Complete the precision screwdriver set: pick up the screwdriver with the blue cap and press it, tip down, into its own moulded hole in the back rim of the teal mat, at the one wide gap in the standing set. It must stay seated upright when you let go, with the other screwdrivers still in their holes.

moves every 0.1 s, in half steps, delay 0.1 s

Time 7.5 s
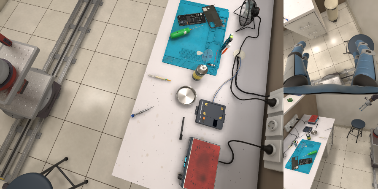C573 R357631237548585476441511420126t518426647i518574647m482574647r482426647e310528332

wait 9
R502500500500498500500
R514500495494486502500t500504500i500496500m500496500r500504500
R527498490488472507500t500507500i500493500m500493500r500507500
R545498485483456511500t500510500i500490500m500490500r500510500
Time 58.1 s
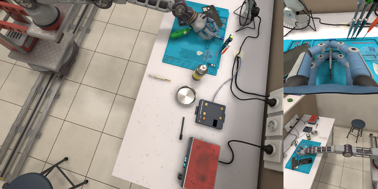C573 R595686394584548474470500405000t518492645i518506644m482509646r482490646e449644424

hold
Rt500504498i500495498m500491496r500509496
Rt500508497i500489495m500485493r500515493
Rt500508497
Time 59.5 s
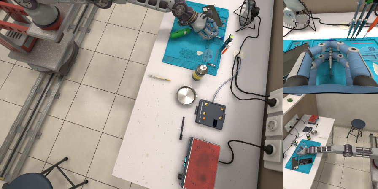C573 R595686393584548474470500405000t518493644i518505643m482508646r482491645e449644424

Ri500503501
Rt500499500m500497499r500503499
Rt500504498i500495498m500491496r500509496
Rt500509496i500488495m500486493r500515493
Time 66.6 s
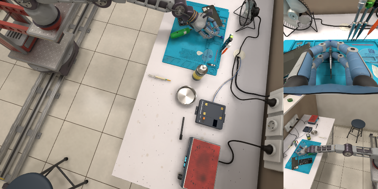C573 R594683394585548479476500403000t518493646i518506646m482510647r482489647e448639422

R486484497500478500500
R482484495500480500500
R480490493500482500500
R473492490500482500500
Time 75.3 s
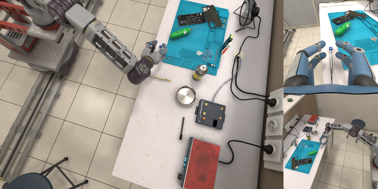C573 R517679368538547579590500456026t518479647i518521647m482521646r482479646e422621376

hold
Rt500495501i500505501m500504501r500496501
Rt500481504i500519504m500519504r500481504
Rt500466504i500538504m500535504r500465504
Rt500456499i500545499m500541500r500459500
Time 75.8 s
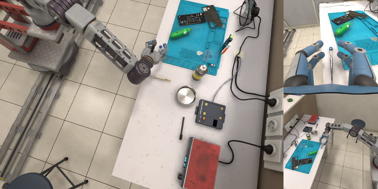C573 R517679368538547579590500456061t518461651i518538651m482538651r482462650e422621376

Ri500536495m500536496r500464496
Rt500481496i500520495
Rt500490497m500511497r500489497
hold
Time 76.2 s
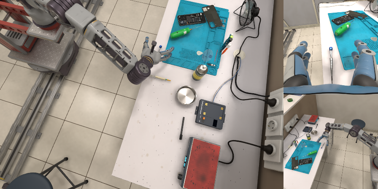C573 R517679368538547579590500456126t518429648i518572647m482571647r482429647e422621376

hold
R502498500494500502500t500503500i500499500m500499500r500501500
R502496502486500507500t500509500i500496500m500496500r500504500
R502496508479500511500t500512500i500492500m500492500r500508500
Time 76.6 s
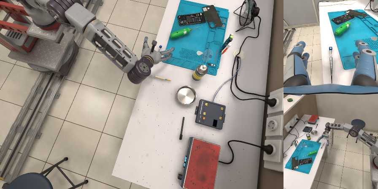C573 R517678368538550578590500456126t518427647i518573647m482573647r482427647e422620376

R503498510473500514500t500512500i500490500m500490500r500510500
R503498510469500514500t500509500i500490500m500490500r500511500
R502498508469500516500t500506500i500490500m500490500r500511500
R505498510469500516500t500504500i500489500m500489500r500511500
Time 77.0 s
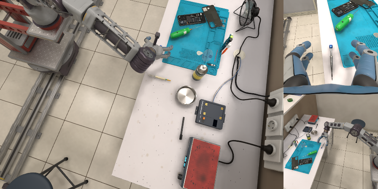C573 R518678370531570565590500457102t518442647i518559647m482559647r482441647e423611383

R505498510469500516500t500504500i500489500m500489500r500511500
R505498512469500514500t500506500i500489500m500489500r500511500
R505498510469500514500t500507500i500489497m500489497r500511496
R505498510469500516500t500508500i500489492m500489492r500512491
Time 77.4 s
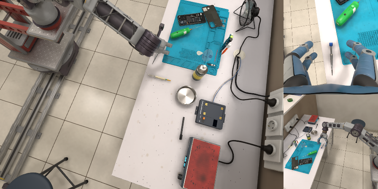C573 R518679371523585547590500457082t518448647i518546646m482546646r482455646e425605390

R505500510469500516500t500508500i500489488m500489488r500511487
R505500510469500514500t500508496i500490487m500490487r500510488
R505500512469500514500t500509492i500496493m500496493r500504493
R505500512469500516500t500509489i500496495m500496495r500504496
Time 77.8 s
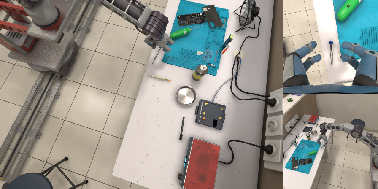C573 R519679373513596527590500457058t518459643i518533633m482533633r482468632e427602398

R507502510469502516500t500509488
R507502510469502516500t500507494i500499500m500499500r500500499
R505502512467500514500t500502502i500496498m500496498r500504498
R507504512467500514500t500497503i500499500m500499500r500501500
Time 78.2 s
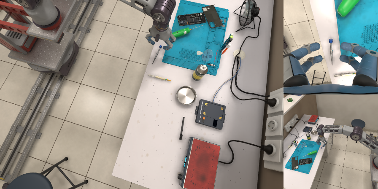C573 R520679374503600507590500456047t518468633i518531631m482531631r482470631e430602404

R507502512469500514500t500500496
R507504510473500514500t500502496i500499500m500499500
R504502508477500511500t500503497i500496499m500496499r500504499
R504504506483500509500t500501499i500501500m500501500r500499500
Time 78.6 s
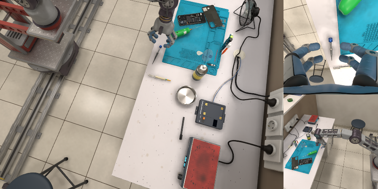C573 R521679376494599486590500457045t518468632i518529631m482529631r482471631e434604411

R502500506488500507500t500502499
Rt500501499
R500502502498500502500i500501500m500501500
hold
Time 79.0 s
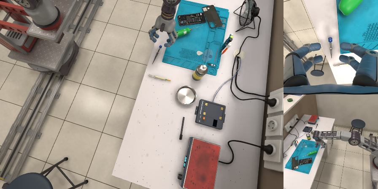C573 R521680376490597479590500457044t518470631i518530631m482530631r482470630e437607414

hold
hold
hold
R496508492t500504500i500497500m500497500r500503500
R493518484502498498500t500506500i500493500m500493500r500507500
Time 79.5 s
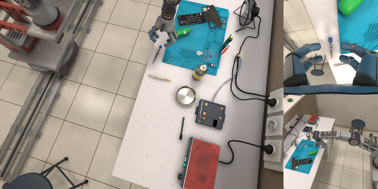C573 R521680376489597479590500457043t518471631i518530631m482530631r482470630e437607414

R493530480506498498500i500495500m500495500r500505500
R493534482506498496500t500503500i500495500m500495500r500505500
R495536486506498498500t500502500i500495500m500495500r500505500
R498524492506498498500
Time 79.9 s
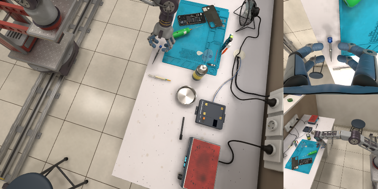C573 R519687372492598482591500458031t518476631i518523631m482523631r482477630e436607411

R500520496t500502500
R498510498502500498500t500503500
Rt500501499i500497499m500497499r500503499
Rt500500499i500499500m500499500r500501500
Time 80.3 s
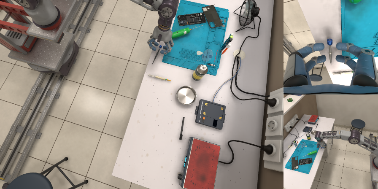C573 R519690372493598484591500458026t518479631i518520630m482520630r482480630e436608410

hold
Rt500502501r500499501
Ri500501500m500501500
hold
R500502500
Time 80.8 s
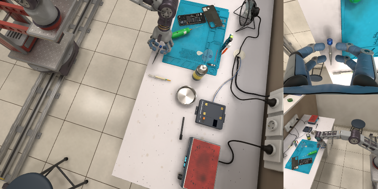C573 R519690372493598484591500458024t518480631i518520630m482520630r482480631e435607410

R500504500
R500508500
R500510500
R500510500
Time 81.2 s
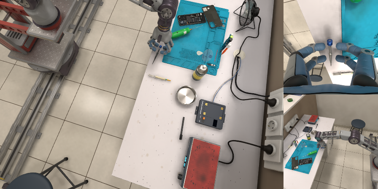C573 R519691372493598484591500458024t518480631i518520630m482520630r482480631e436608410

R500508500
R500508500
R500508500
R502510500
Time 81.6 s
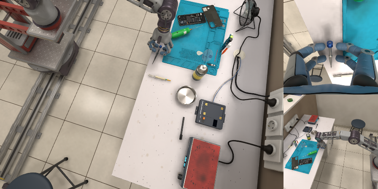C573 R519693372493598484591500458024t518480631i518520630m482520630r482480631e436608410

R500510500
R500500500i500501501
Rt500499500i500501502
Ri500501502
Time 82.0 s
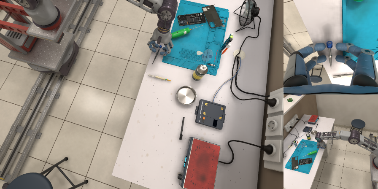C573 R519693372493598484591500458023t518481631i518520630m482520630r482480631e436608410

hold
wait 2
Rt500502500i500498501m500498500r500502500
Rt500505500i500495500m500495500r500505500
Rr500505500
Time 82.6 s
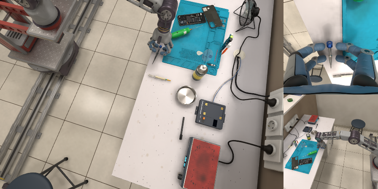C573 R519693372493598484591500458024t518480630i518519631m482520630r482480631e436608410

Rt500504500i500495500m500495500r500505500
Rt500503500i500495500m500495500r500505500
Rt500503500i500495500m500495500r500505500
Rt500503500i500495500m500495500r500505500
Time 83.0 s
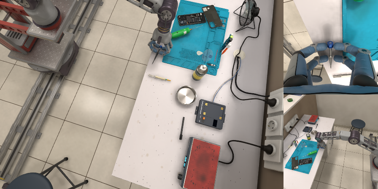C573 R519693372493598484591500458013t518485631i518514631m482514630r482486631e436608410

Rt500498500i500501500m500495500r500505500
R500502500m500495500r500506499
Rt500501499i500498499m500499500r500502499
Rt500504498i500493497m500496497r500505496
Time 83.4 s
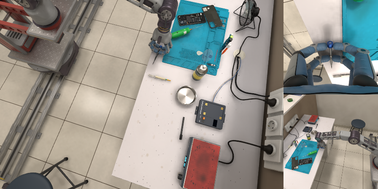C573 R519693372493598484591500458014t518484631i518514631m482510631r482490632e436608410

Rt500507497i500490495m500493495r500508494
Ri500490495m500492495r500510494
hold
hold
Rm500493497
R500502500
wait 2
R500494500
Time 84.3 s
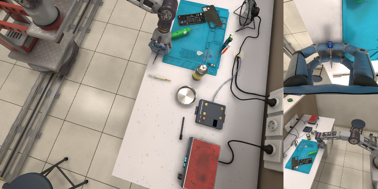C573 R519693372493598484591500458009t518487630i518512630m482509629r482490631e436609410

R500488500
R502476500
R502466498
R504454498
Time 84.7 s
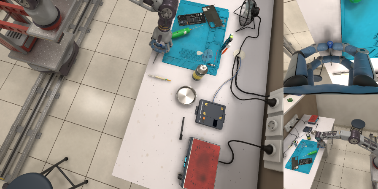C573 R520689372493598484591500458009t518487630i518511630m482506628r482494629e435607410

R508444498
R514440497
R516440495
R516450495
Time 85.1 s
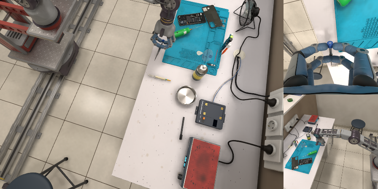C573 R522678371493598484591500458009t518487630i518511630m482506628r482494629e436608410

R514460495
R508482498
R502494498
hold
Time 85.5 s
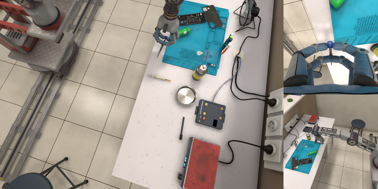C573 R524671370493598484591500458009t518487630i518511630m482506628r482494629e438614409

R500500500
hold
R506498500500504496500
R512496499500510492500
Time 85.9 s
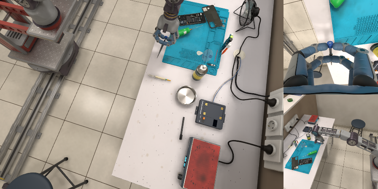C573 R524671370493598484591500458009t518487630i518511630m482506628r482494629e438615409

R518494499497516486500
R524492501497522482500
R530488500499526478500
R534490500501528476500
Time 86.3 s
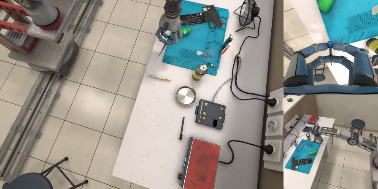C573 R530669370503598483582488444009t518487630i518511630m482506628r482494629e437612410

R536488498500528474500
R538488498500528472500
R538486500502528472500
R536486500504528474500
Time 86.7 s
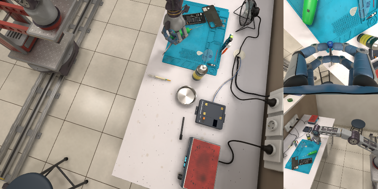C573 R538667370518597481565474428009t518487630i518511630m482506628r482494629e436609410

R538486500504528474500
R538486498504528472500
R538486500506526470500
R538484500508526471500
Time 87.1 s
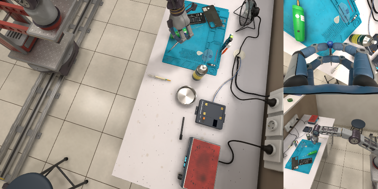C573 R545664370532593480545467417009t518487630i518511630m482506628r482494629e435607411

R540484500508526471500
R540486498508524469500
R540484498510522469500
R540484498510522469500
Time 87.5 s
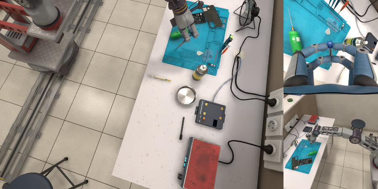C573 R555660369549585479519466408009t518487630i518511630m482506628r482494629e434604411

R540486498510522469500
R540484498512520467500
R542486495512520467500
R542486495512518467500t500506496i500492496r500504497
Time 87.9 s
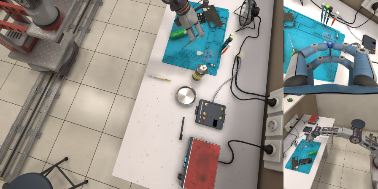C573 R564656368564573476497472404009t518487630i518511630m482506628r482494629e434604411

R542488497512516467500
R542488495512516465500
R544490495512514463500
R542492493510512463500
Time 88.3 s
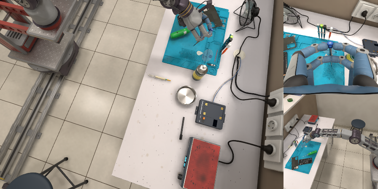C573 R573654368576560475482482403009t518487630i518512631m482506628r482494629e435605412

R542496493510510463500
R542498493508508463500
R536502492504506466500
R530506494502502468500
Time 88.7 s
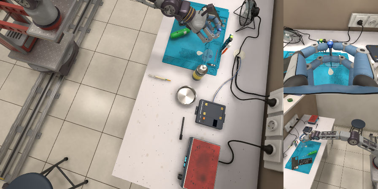C573 R582652366587540472472495404009t518487630i518512631m482506628r482494629e437610411

R528510496500502470500
R526516494498502470500
R524520495494502470500
R518524497492500474500
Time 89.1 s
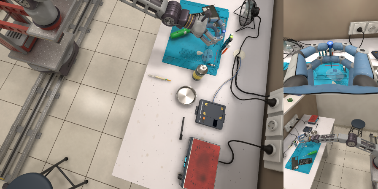C573 R588655365594518471470501405009t518487630i518512631m482506628r482494629e441621410

R512522499493500478500
R508518498493500482500
R506516500493500488500
hold
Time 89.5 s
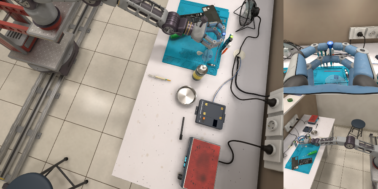C573 R590658365595505470470500405009t518487630i518512631m482506628r482494629e443627410

hold
hold
hold
R504508500500500498500
R510516499500500496500
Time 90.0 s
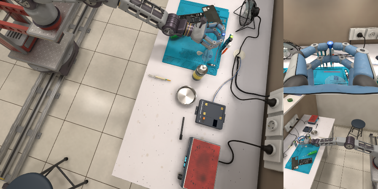C573 R590659365595504470470500405009t518487630i518512631m482506628r482494629e443629410

R514524499500500496500
R514522499500500494500
R514526497500500494500
R512526497498500494500
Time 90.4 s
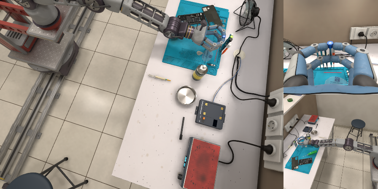C573 R593663365595501470470501405009t518487630i518512631m482506628r482494629e445637409

R510522499498500494500
R508518500500500494500
R504512500500500496500
R502508500
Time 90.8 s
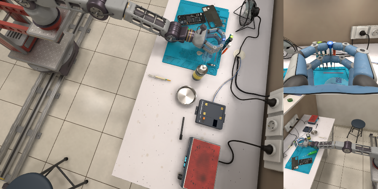C573 R595667365595497470470501405009t518487630i518512631m482506628r482494629e446649409

R500502500498500498500
R500504500500500498500
hold
hold
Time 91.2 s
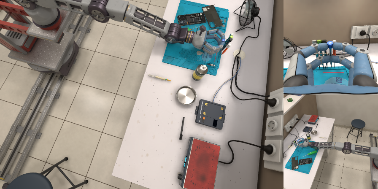C573 R595669364595495470470501405009t518487630i518512631m482506628r482494629e446652409

hold
R500500502
R498500504
R498500504
hold
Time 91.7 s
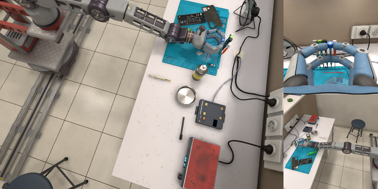C573 R595669365595495470470501405009t518487630i518512631m482506628r482494629e446651410

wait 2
R500500500
R500500502
R500502502
hold
R502504500
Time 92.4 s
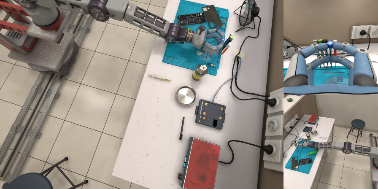C573 R595669365595495470470501405009t518487630i518512631m482506628r482494629e446651410

hold
R502504500
R502506498
hold
